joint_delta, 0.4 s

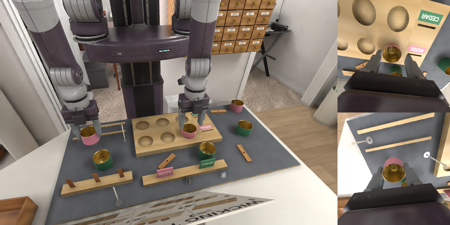R joints 11 34 41 111 1 -7 -11, 314 -238 78, 1 0 -100, 0 100 0, 55. L joints -12 35 39 105 1 1 12, 347 126 83, 0 0 -100, 0 100 0, 64. Torso joints 893. Base. Camera 796 -77 513, -76 20 -62, 24 97 1

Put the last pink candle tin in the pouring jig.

R369419408592508585622490 L644364654490443494413508 T502 B500500500
